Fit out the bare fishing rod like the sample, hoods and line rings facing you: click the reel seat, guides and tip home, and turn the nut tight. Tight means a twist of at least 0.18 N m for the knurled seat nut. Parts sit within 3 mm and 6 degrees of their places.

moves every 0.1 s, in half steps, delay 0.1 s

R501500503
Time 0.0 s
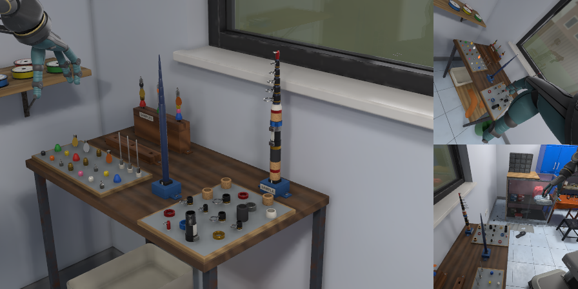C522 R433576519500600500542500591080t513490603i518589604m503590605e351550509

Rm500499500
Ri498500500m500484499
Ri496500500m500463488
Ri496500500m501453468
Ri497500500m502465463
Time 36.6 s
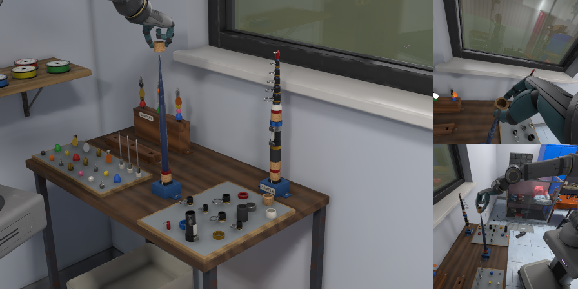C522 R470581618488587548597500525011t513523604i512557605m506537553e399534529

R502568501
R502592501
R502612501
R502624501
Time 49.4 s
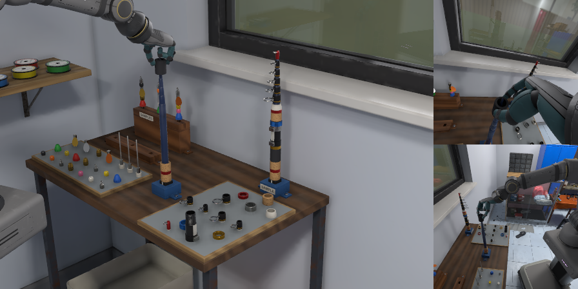C522 R470595618488587549597500525012t513523604i514558605m506538553e400535531

R501634498
R500634500
R500634500
R500632500
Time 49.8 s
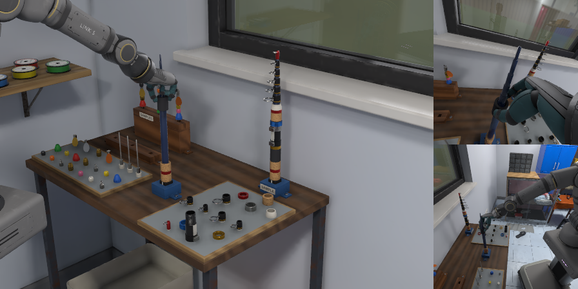C522 R471619618488587549597500525012t513523604i514558605m506538553e406539537

R500626500
R500614500
R500592500
R502570501
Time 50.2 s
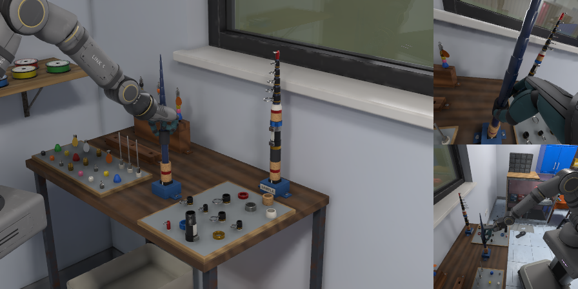C522 R470641618488587549597500525012t513523604i514558605m506538553e414547544

R500548500
R500532500t501509498i500490498
R500518500t500503499i500497499
Rt500499500i500501500
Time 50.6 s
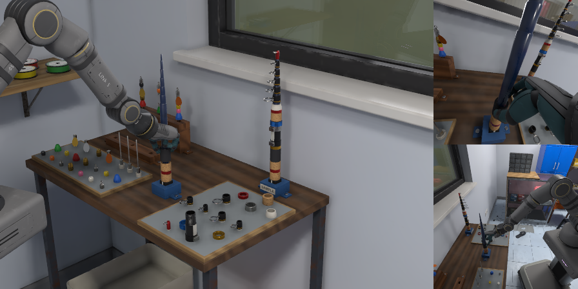C522 R470651618488587549597500525012t513523604i513558605m506538553e418553548

Rt500499500i501501500
Rt500498500i500502500
Rt500498500i500502500
Rt500497500i500503500
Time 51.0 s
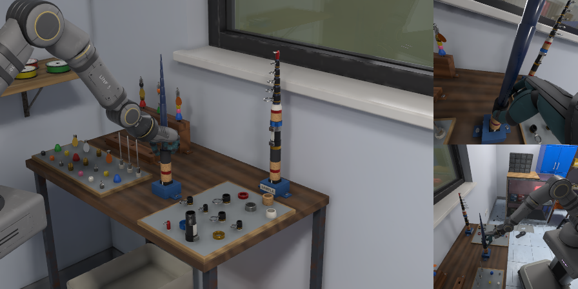C522 R471652618488587549597500525015t513520604i514560605m506538553e419553548

Ri500502500
hold
Rt500498500m500499504
Rt500498500m500500505
Rm500500506
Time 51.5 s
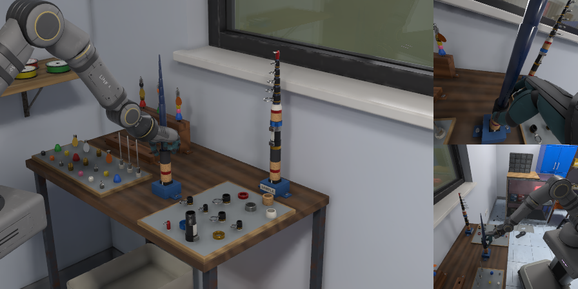C522 R471652618488587549597500525019t513518604i513562605m506537554e419553548

Ri499501500m500500505
Rm500499504
hold
Rm500500502
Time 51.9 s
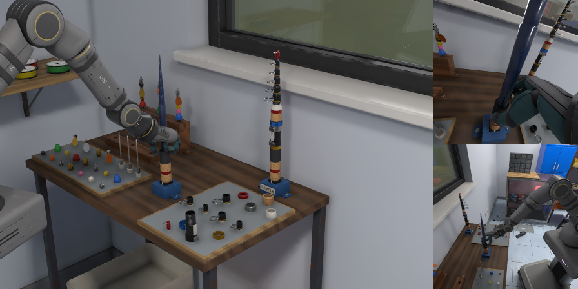C522 R471652618488587549597500525021t513516604i513563605m506537560e419553548

R502500496
R506498483
R513496464
R531498441
R548502423500502500500
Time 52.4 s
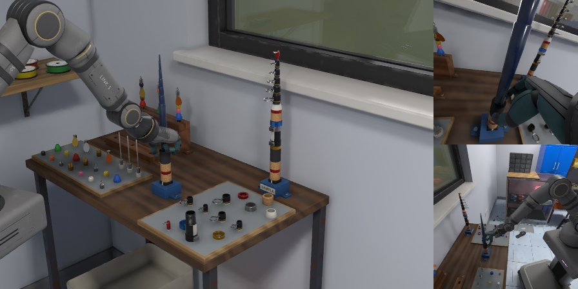C522 R471652617488587549597500525021t513516604i513563605m506537562e420553546

R566508410497506501500
R575510405497508501500
R577512401497508501500
R577510400498508499500
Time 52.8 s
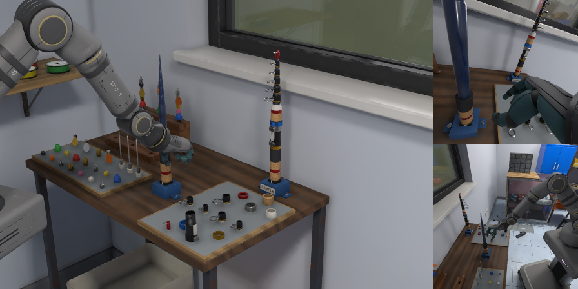C522 R479653604489587548597500523021t513516604i513563605m506537562e427552536

R576508397498508499500
R573508395498508499500
R567508393497508501500
R562510390497508501500
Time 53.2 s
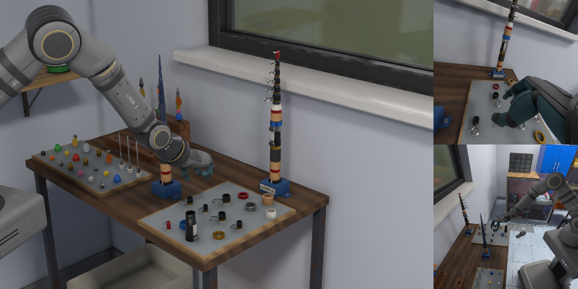C522 R494655583492588547599500517021t513516604i513563605m506537562e434555522

R552512387
R538518389496502498500
R516524403496498498500
R497530423496496498500
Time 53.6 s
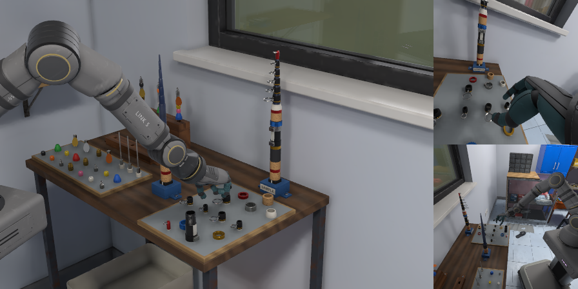C522 R503657566493588547599501514021t513516604i513563605m506537562e438559506

R486538451497496501500
R482542473499496502500
R486530491
R492516498500498500500
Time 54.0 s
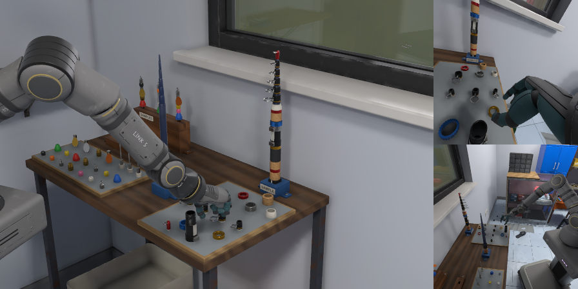C522 R503662553493589545599500516021t513516604i513563605m506537562e438563496

hold
hold
hold
R514508513
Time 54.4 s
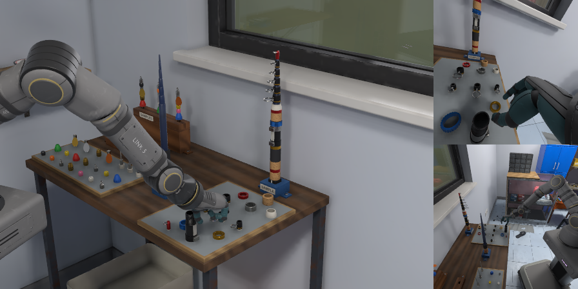C522 R501665553492589545599500517021t513516604i513563605m506537562e439564496

R524520523
R526534524
R520542519
R511542510
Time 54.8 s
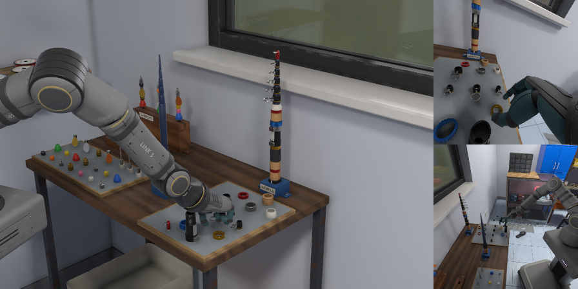C522 R504668555492589545599501517021t513516604i513563605m506537562e441568498

R504538506499500497500
R500530500
R499522502
hold
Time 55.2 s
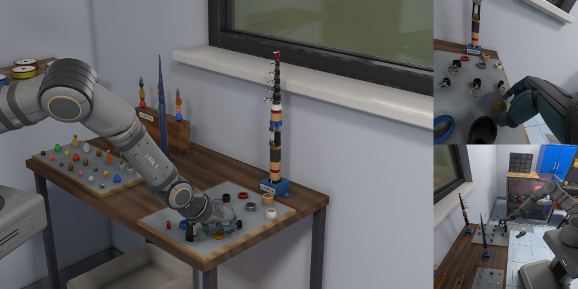C522 R506676556492589544599500517021t513516604i513563605m506537562e444573501

hold
R499504502t499500500
Rt499504500i500495500
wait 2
Rt499505500i500495500
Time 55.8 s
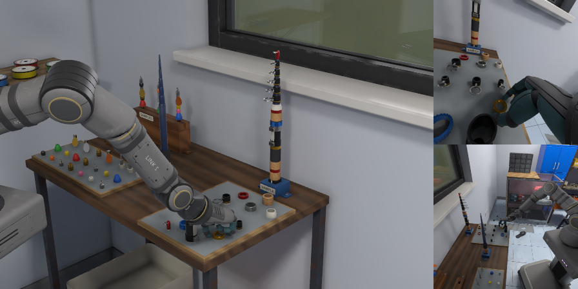C522 R506676556493589544599500517020t513516604i513561605m506537562e445574501

Ri500495500
Rt499505500i500495500
Rt499506500i500494500
Rt499507500i500494500
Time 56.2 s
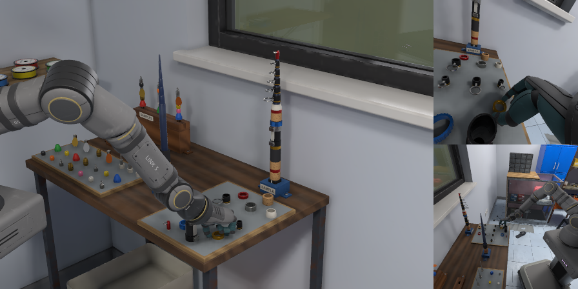C522 R506676556493589544599500517017t513517605i513556606m506537562e444574501

Rt499508500i500493500
Rt500506499i501495499
Rt499509498i501493498m500500497
Ri501493497
Rt499512498i501491498
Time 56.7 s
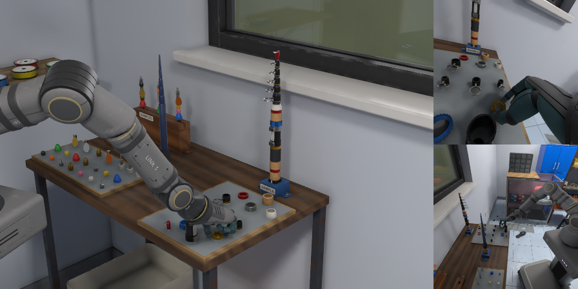C522 R506676556493589544599500517015t514517605i513553606m506537562e444574501

Rm500500497
hold
hold
Rm500500498
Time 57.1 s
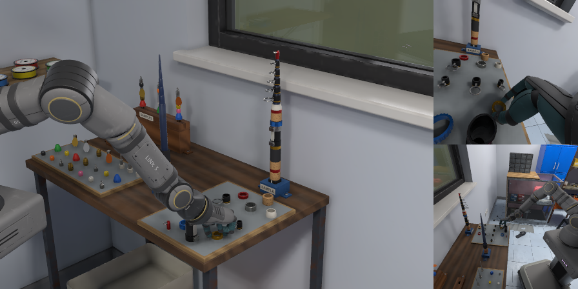C522 R506676556493589544599500517014t514518605i513553606m506537558e444574501

hold
R499498502
R502488501502502501500
R505468498502508501500
R513442495500518500500t501509498i501492498
R517416497500526500500
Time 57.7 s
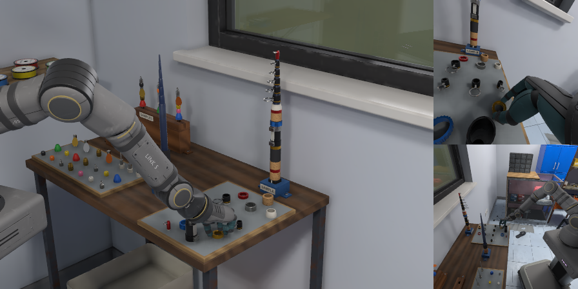C522 R506674556493589545599500515014t512519605i513553606m506537556e444572501

R516394508500530500500m500500501
R510382520500530500500
R504376533500528500500
R496378545500522500500
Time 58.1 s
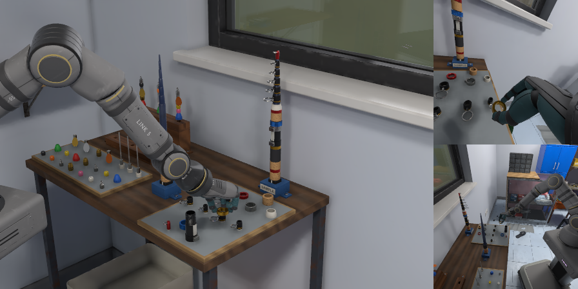C522 R509661556499589546600500501014t513518605i513553606m506537557e437558510

R488380552500518500500
R481384557500512500500
R478386563498508499500
R475390566
